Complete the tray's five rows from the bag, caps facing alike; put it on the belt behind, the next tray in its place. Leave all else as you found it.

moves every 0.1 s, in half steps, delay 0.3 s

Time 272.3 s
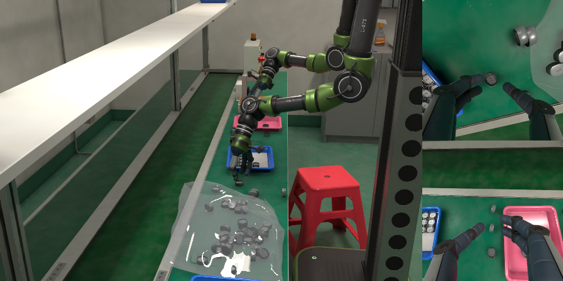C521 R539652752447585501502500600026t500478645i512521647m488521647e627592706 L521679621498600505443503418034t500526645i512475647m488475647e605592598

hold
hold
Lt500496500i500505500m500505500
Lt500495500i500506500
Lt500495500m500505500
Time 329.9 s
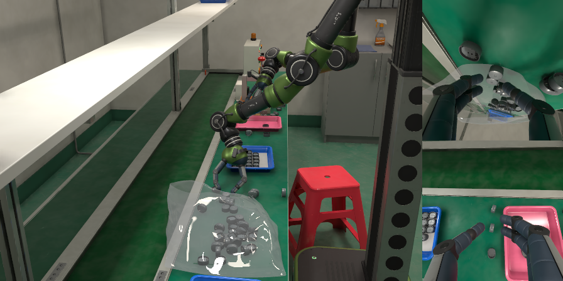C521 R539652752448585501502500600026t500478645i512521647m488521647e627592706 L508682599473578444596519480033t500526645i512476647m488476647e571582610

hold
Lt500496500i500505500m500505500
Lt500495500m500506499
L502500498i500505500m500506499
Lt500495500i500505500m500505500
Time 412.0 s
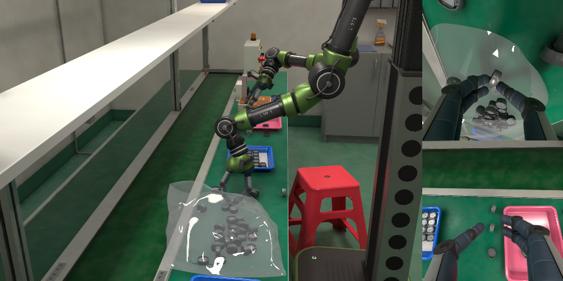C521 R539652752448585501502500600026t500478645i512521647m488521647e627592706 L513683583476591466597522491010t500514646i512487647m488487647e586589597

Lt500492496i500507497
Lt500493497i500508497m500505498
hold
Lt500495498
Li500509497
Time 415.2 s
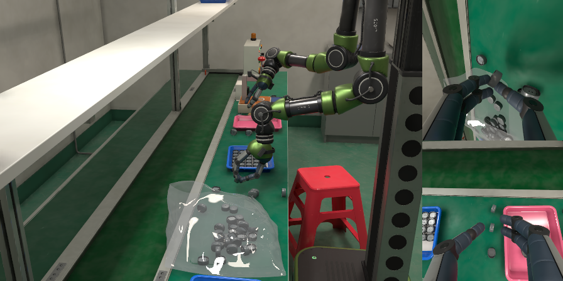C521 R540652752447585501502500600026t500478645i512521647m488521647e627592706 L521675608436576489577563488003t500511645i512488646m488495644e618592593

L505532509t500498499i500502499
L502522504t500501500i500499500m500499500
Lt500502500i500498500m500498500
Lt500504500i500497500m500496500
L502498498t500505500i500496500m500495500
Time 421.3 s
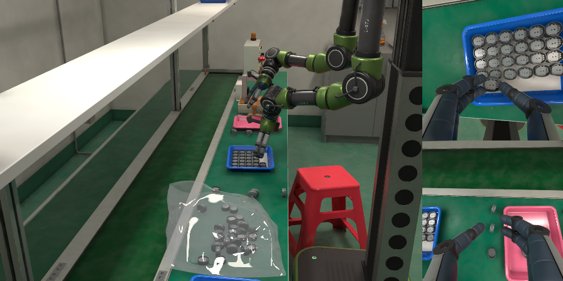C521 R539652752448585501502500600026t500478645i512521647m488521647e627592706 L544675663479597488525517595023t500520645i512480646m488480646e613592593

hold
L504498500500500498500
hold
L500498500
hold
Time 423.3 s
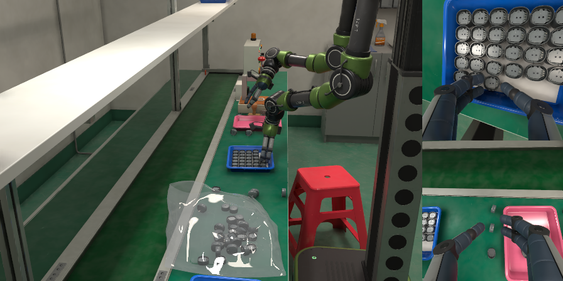C521 R539652752447585501502500600026t500478645i512521647m488521647e627592706 L548684669480595478506524597028t500523645i512477647m488478646e606592602

Lt500501501
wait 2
L502486498t500501500
L500472496500504502500t500503500i500497500m500497500
L496458486498520504500
L491452473493540509500
L484454452484568514500
L476458434476592515500
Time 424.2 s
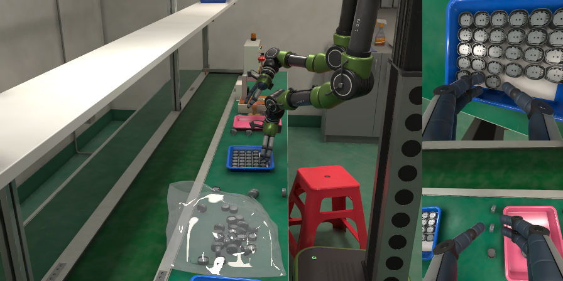C521 R539652752448585501502500600026t500478645i512521647m488521647e627592706 L548681669479595478507524597033t500526646i512476647m488476647e607592601

L470466421463608513500
L468470415455616508500
L465478414446616505500
L463486412439614499500
L463494410433610494500
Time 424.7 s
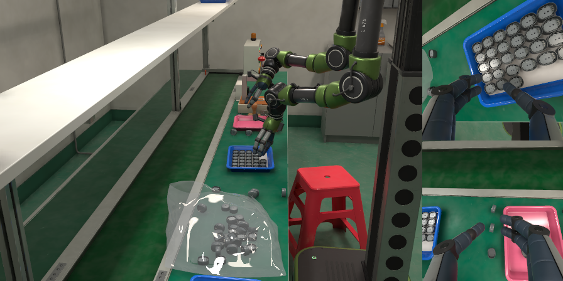C521 R539652752447585501502500600026t500478645i512521647m488521647e627592706 L543673658460590481552539576036t500527646i512474647m488474647e612592594

L461496408428608489500
L461498408425606483500
L461498408425604477500
L461500410422600471500
L459498410421598467500
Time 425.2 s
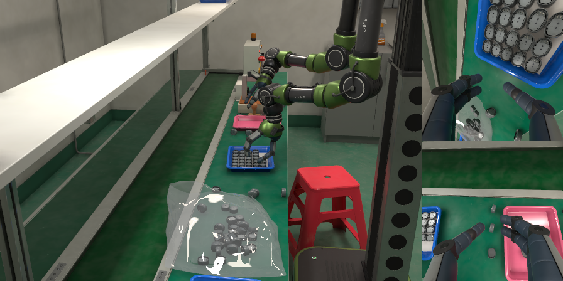C521 R539652752447585501502500600026t500478645i512521647m488521647e627592706 L535671641447583482584554498036t500527646i512474647m488474647e612592595

L459498412423596461500
L459498412424596455500
L459498414427594448500
L460498416430594442500
L460496418434592438500
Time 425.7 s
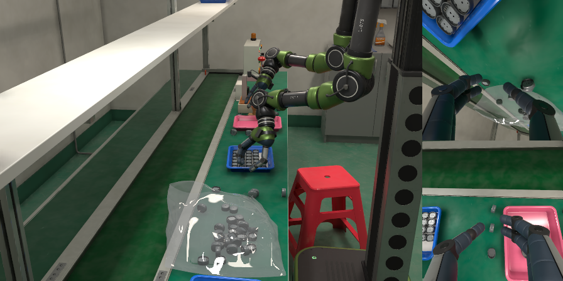C521 R539652752447585501502500600026t500478645i512521647m488521647e627592706 L526671623450583477563516424036t500527646i512474647m488474647e607592598

L460496418437592431500
L460498418443590426500
L460498420446588420500
L460500422453586415500
L461504426459586410500
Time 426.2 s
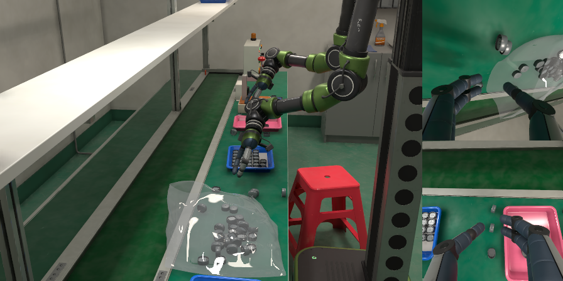C521 R539652752447585501502500600026t500478645i512521647m488521647e627592706 L519671607468588465499463407036t500527646i512474647m488474647e603592600

L461508426466582405500
L461512428472580403500
L462514432480572400500
L464514438486564401500
L470510449490550415500
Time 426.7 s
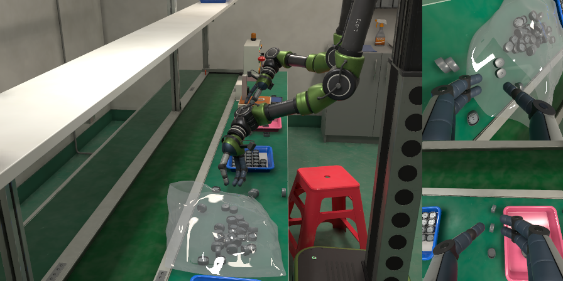C521 R539652752447585501502500600026t500478645i512521647m488521647e627592706 L512672591498586449427464442036t500527646i512474647m488474647e598591601

L477506462494536434500
L487502477497520460500
hold
hold
hold
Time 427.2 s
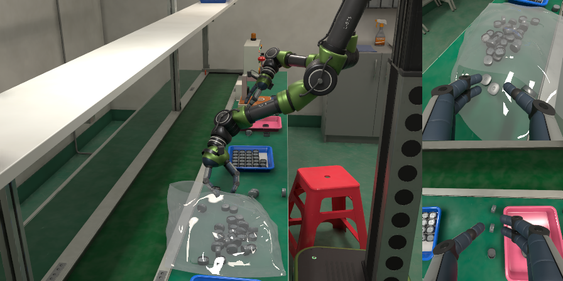C521 R539652752448585501502500600026t500478645i512521647m488521647e627592706 L506674581525573437404513476036t500527646i512474647m488474647e583587602

hold
hold
L504518498508502503500t500499500i500501500m500501500
L505534495515502504500
L509550495519502504500
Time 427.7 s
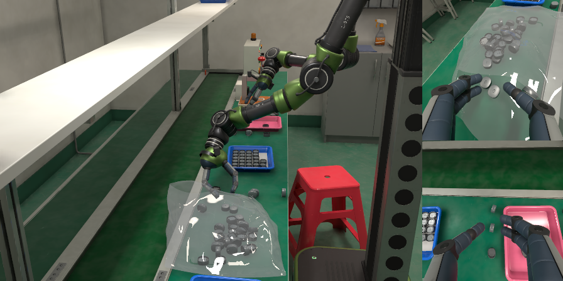C521 R539652752447585501502500600026t500478645i512521647m488521647e627592706 L506674580528572436404518478036t500527646i512474647m488474647e579586602

L507552495519500504500
L506544497
L502532498
L502518500504502502500
hold
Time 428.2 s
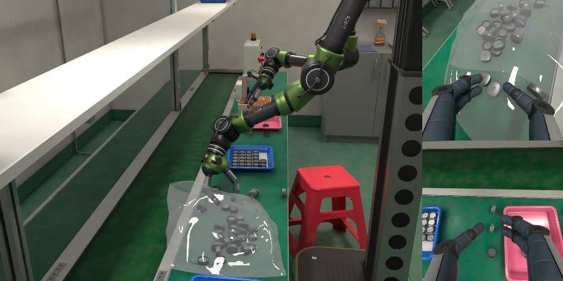C521 R539652752447585501502500600026t500478645i512521647m488521647e627592706 L507682579526578443404518480034t500526646i512475647m488475647e579586601

hold
Lt500496500i500504500m500504500
Lt500495500i500505500m500505500
Li500505500m500505500
Lt500495500i500505500m500505500
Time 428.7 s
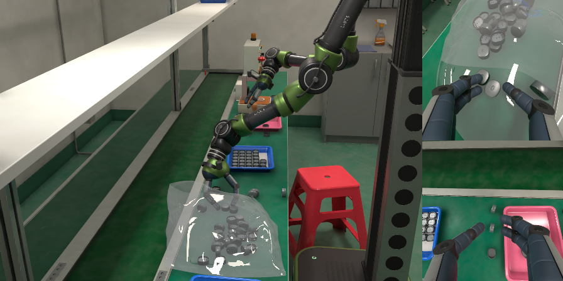C521 R539652752447585501502500600026t500478645i512521647m488521647e627592706 L506685579525580445403517481034t500526646i512475647m488475647e578586601

Lt500497499i500502499m500502499
Lt500494498i500503499m500504499
Lt500491497i500505498m500506498
Lt500493498i500503499
Lt500497499i500501500m500505499
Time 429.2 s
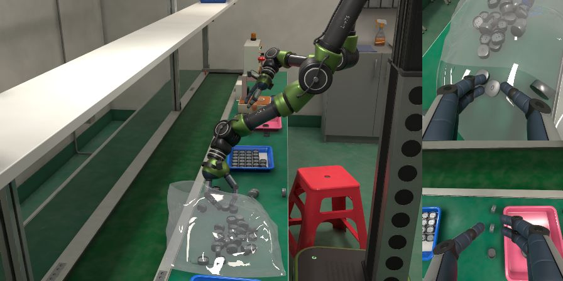C521 R539652752448585501502500600026t500478645i512521647m488521647e627592706 L506685579525580445403517482024t500521646i512481646m488479647e578586601

Lt500499500i500499501m500505499
hold
hold
L500486500
L500472498
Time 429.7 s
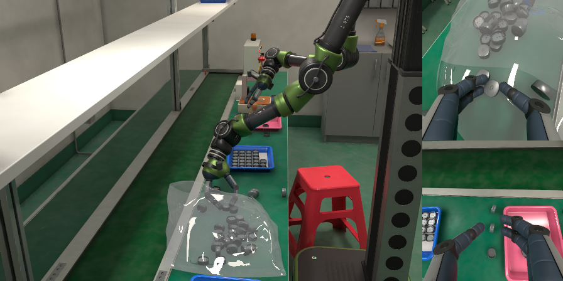C521 R539652752448585501502500600026t500478645i512521647m488521647e627592706 L507685579525580445403518481022t500520645i512483646m488479647e578586601

L502452498t500496499i500501500
L502438500
L504436500
L504444500
L502464500m500506499
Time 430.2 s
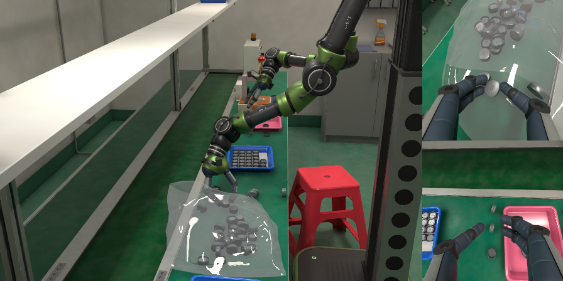C521 R539652752448585501502500600026t500478645i512521647m488521647e627592706 L506681579525580445403518481022t500520645i512483646m488479647e581587600

Lt500496499m500505499
hold
L502498498
hold
hold
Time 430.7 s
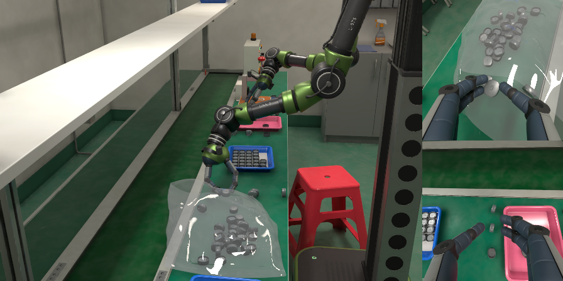C521 R539652752447585501502500600026t500478645i512521647m488521647e627592706 L507672579525580445403518481021t500520645i512484646m488479647e587589599

L521498526508488519500
L541498555521474538500m500504499
L563498589533458558500
L578498607545448569500
L585500619553440572500
L587504620559436571500t500496499m500506499
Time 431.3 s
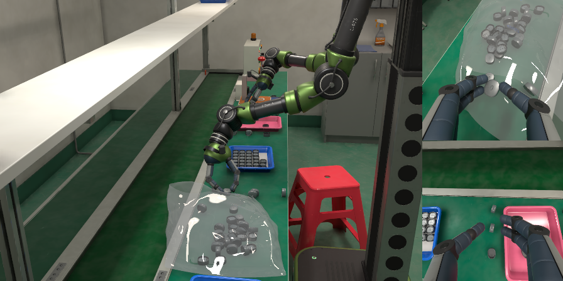C521 R539652752448585501502500600026t500478645i512521647m488521647e627592706 L509672582522583449403511477021t500519645i512484646m488479647e592590599

L585512621564434565500t500495499i500501500
L583522617568436558500m500507498
L573534600564444547500t500494498i500502499
L560542579555454536500t500495498
L543546551537470522500
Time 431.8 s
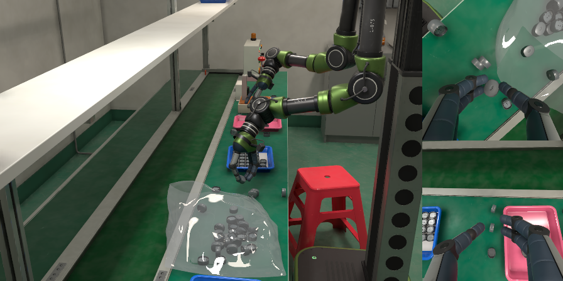C521 R540652752447585501502500600026t500478645i512521647m488521647e627592706 L524673606490598485422483440021t500519645i512484646m488478647e617592592

L528546529522484511500t500496499
L516536512m500508498
L510524503t500497499i500499500m500507498
L512512499t500497499m500506498
L516506496502500498500
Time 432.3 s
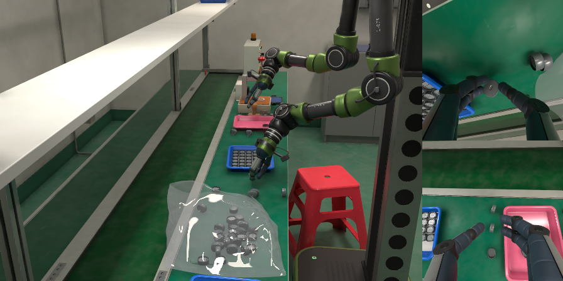C521 R539652752448585501502500600026t500478645i512521647m488521647e627592706 L535681622467594511447492416019t500518645i512486645m488478647e625591585

L521504493499500492500
L521502493498500484500t500498499m500504499
Lt500499500m500501500
Lt500501500m500499500
L504500500500500496500t500502500i500498500m500497500
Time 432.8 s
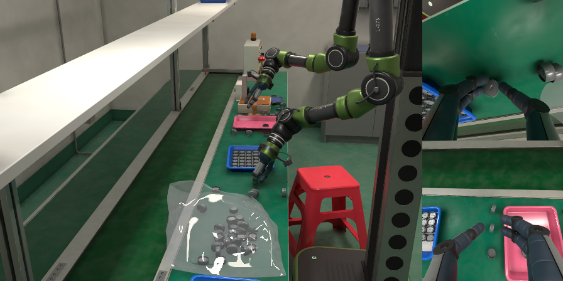C521 R539652752448585501502500600026t500478645i512521647m488521647e627592706 L537684622468594513448494415020t500519645i512485645m488479647e625591585

Lt500504500i500496500m500496500
L502500500t500505500i500495500m500495500
Lt500509500i500489501m500493500
Lt500508500i500490501m500495500
Li500491501
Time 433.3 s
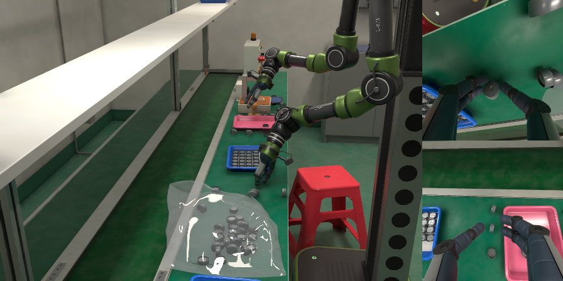C521 R539652752448585501502500600026t500478645i512521647m488521647e627592706 L539685621474596512447496415024t500521645i512483645m488476647e625591585

hold
Lm500500499
hold
hold
hold
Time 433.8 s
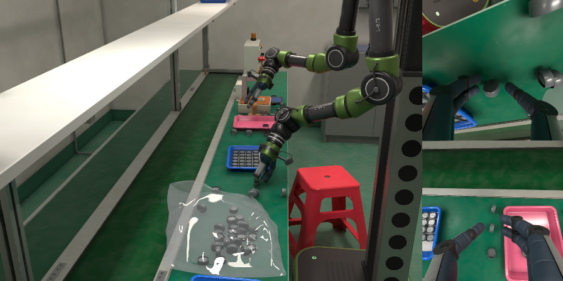C521 R539652752448585501502500600026t500478645i512521647m488521647e627592706 L539685622474596512447496415043t500530645i512471646m488470647e625591585

L496496502
L489492507
L483490512
L482490516
L483492528
L489492540
L502494536
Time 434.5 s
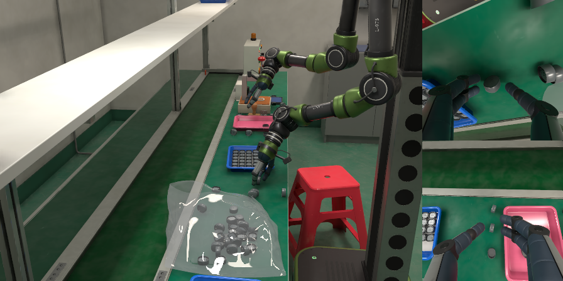C521 R539652752448585501502500600026t500478645i512521647m488521647e627592706 L537684623474596512447496415043t500531645i512471646m488470646e624591586

L519494522
L531496504
L532494496500500500500
L531494492
L530490494
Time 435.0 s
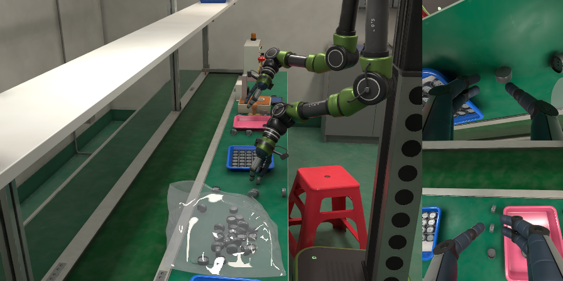C521 R539652752448585501502500600026t500478645i512521647m488521647e627592706 L537682629474596512447496415043t500531645i512471646m488470646e620592588

L526480495500498500500
L520466496502490500500
L513462494510470499500
L511466491520444498500t500496500i500503500m500504500
L507478489530416496500t500497500i500502500m500502500
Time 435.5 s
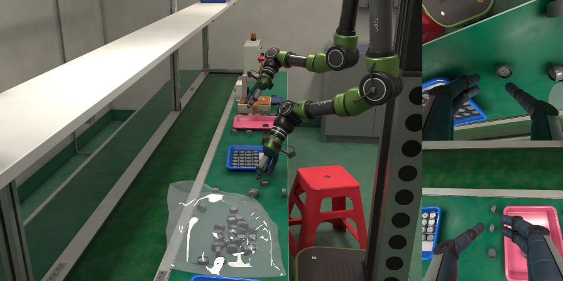C521 R539652752448585501502500600026t500478645i512521647m488521647e627592706 L543680628474596511448496415043t500531645i512471646m488470646e623591584

L505488489535394492500t500494499i500504500m500504500
L503494490539380487500t500499500i500501500m500500501
L501496490538374483500t500496499i500503500m500503500
L501498488538372479500t500501500i500500501m500501500
L499498488535370476500
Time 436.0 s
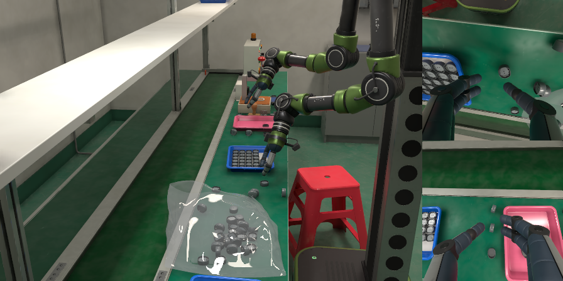C521 R539652752447585501502500600026t500478645i512521647m488521647e627592706 L544675626470594514493512401036t500526645i512474646m488473646e625591584

L501498488533370472500t500502501
L499498488528370468500
L499498488524370467500i500500499
L499498488520372465500
L499498490514374464500
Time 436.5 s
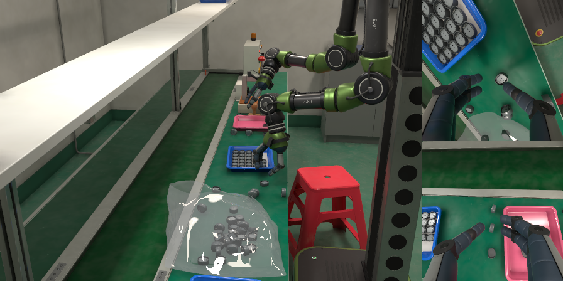C521 R539652752448585501502500600026t500478645i512521647m488521647e627592706 L544675624473596512574528439036t500527645i512474647m488474646e620592590

L499498490508378465500
L499498492502398468500
L499500494499422476500
L500498496498454484500
L502500498499476492500
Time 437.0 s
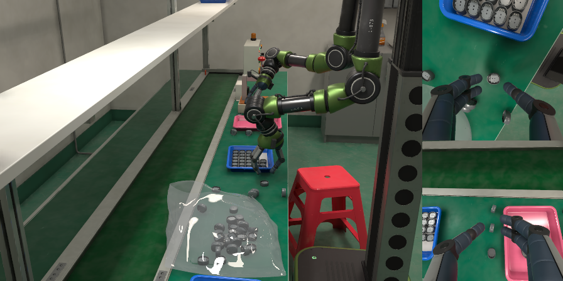C521 R539652752448585501502500600026t500478645i512521647m488521647e627592706 L543675622489599505597510522036t500527646i512474646m488474646e613592594

hold
hold
hold
hold
L502516498498498500500
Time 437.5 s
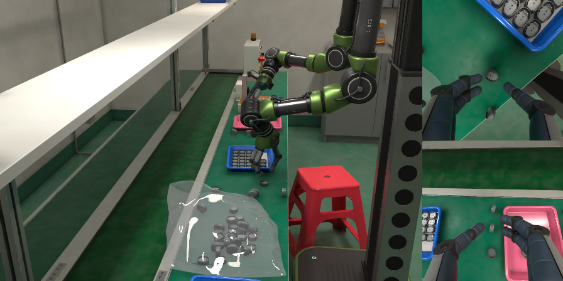C521 R539652752447585501502500600026t500478645i512521647m488521647e627592706 L544675622497600502588501548036t500527646i512474646m488474646e610592595

L502532500
L502548500496496498500
L500550500496496500500
L500542500
L502530500
L500516500500498500500
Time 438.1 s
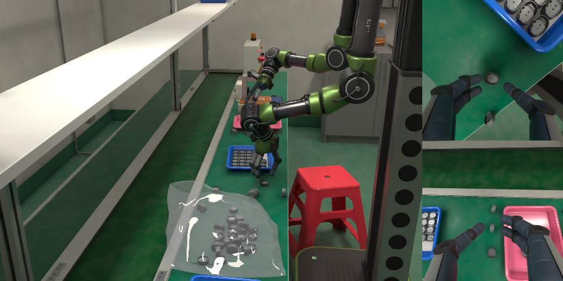C521 R539652752448585501502500600026t500478645i512521647m488521647e627592706 L544680622498600500587502549036t500527646i512474646m488474646e608592595

hold
L502502500
Lt500495500i500503500m500504500
Lt500494500i500504500m500505500
hold
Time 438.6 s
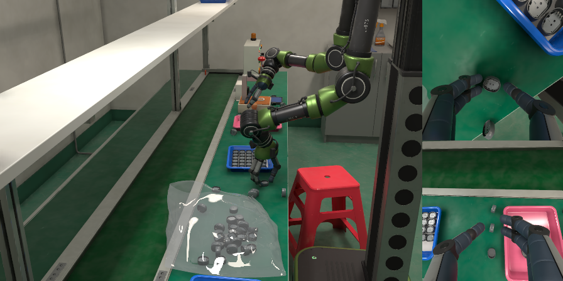C521 R539652752447585501502500600026t500478645i512521647m488521647e627592706 L543685622498600499586502551036t500527646i512474646m488474646e606592596

Lt500495500i500504500m500505500
Li500504500
Lt500499500i500504500
Lt500497499i500501500
Lt500493498i500503499m500504499
Lt500490496i500505498m500506498
hold
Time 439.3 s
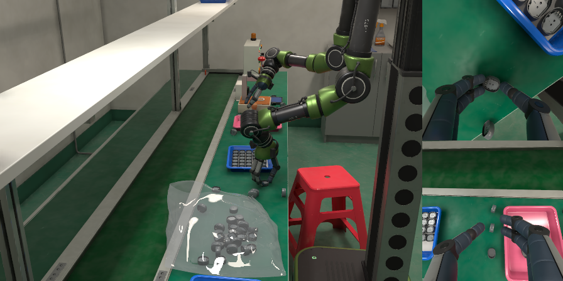C521 R539652752448585501502500600026t500478645i512521647m488521647e627592706 L543685622498600499586502551025t500521646i512479647m488480647e606592596

Lt500491497i500507498m500508498
Li500508498
hold
hold
L502484500500502502500
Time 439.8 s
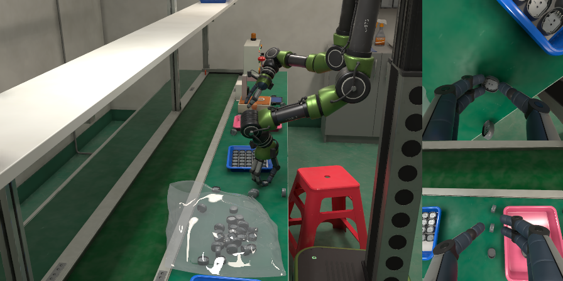C521 R539652752448585501502500600026t500478645i512521647m488521647e627592706 L543685622498600499586502551022t500518645i512478646m488481647e606592596

L502470504503506506500
L504454518508522515500
L507448537512542529500
L513446561511570543500
L516448583507592556500
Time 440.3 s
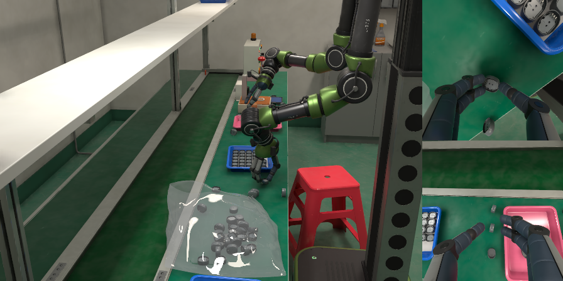C521 R539652752448585501502500600026t500478645i512521647m488521647e627592706 L543683622496600500587503549022t500519645i512479646m488481647e607592596

L516456601495608557500
L516466615482614555500
L515478623465616545500
L514490629452616534500
L512502630442614517500
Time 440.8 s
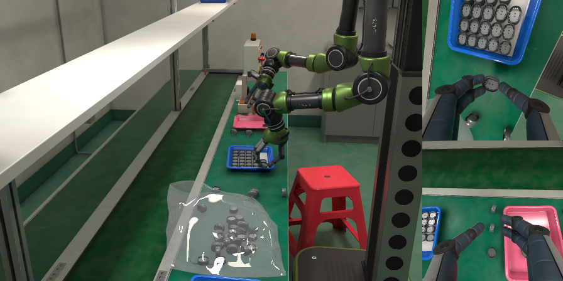C521 R539652752447585501502500600026t500478645i512521647m488521647e627592706 L545673636469594513595531499022t500519645i512479646m488481647e619592591

L512510630434612502500
L511518620430604486500
L509520610430594474500
L506516586442574471500
L506510562454554471500
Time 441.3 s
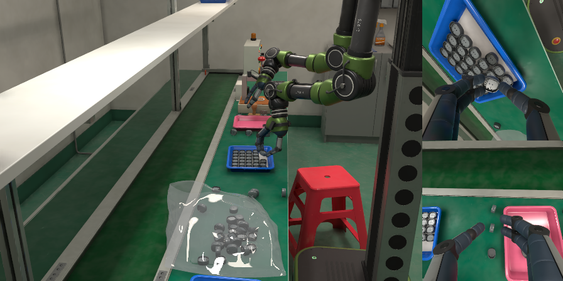C521 R539652752448585501502500600026t500478645i512521647m488521647e627592706 L547673662463593509556529422022t500519645i512479646m488481647e608592600

L506504532473532479500
hold
L502500502496504497500
L502500498
hold
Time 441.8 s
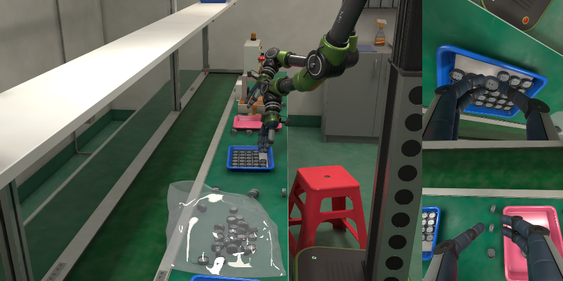C521 R539652752448585501502500600026t500478645i512521647m488521647e627592706 L549676676479597488518492402022t500519645i512479646m488481647e593583631

L502500498500500500500
L500504498503500496500
L498514496507500489500
L497522494510498487500
L497528494510498487500t500493498m500507497
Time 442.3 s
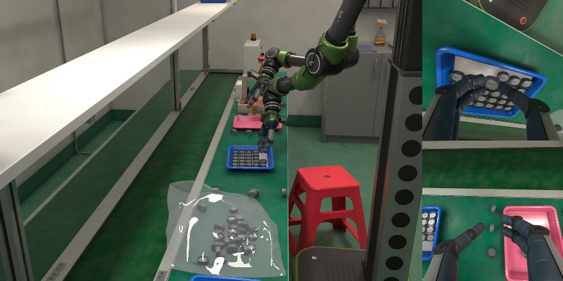C521 R539652752447585501502500600026t500478645i512521647m488521647e627592706 L549676676480597487517491402022t500519645i512479646m488481647e592582633

L498528496509498489500
L500522498
L500514498t500496499i500504499m500504499
Lt500499500i500501500m500500501
Lt500501500i500498500m500498501
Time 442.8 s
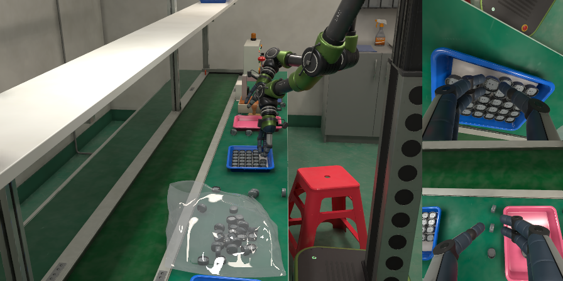C521 R539652752448585501502500600026t500478645i512521647m488521647e627592706 L548681676488599493517495402022t500519645i512479646m488481646e589581633

L502500498t500502500i500497500m500497500
Lt500503500i500497500
hold
Lt500502500i500499500m500498500
Lt500502500i500501500
